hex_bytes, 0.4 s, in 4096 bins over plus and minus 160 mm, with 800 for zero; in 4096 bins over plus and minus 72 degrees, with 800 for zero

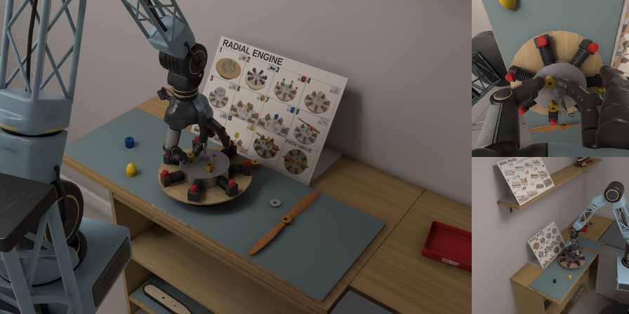R -108 830 1160, 1 100 7, 73 -6 68, 17, tips 0 -22 175, 30 97 175, 0 18 177, -30 97 175. Base. Camera 1844, 1 59 81, 100 -1 0

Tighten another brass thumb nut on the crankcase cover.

7FD8027FC80680072CDF98007BA8138008287F180087082280083E7E5800800800
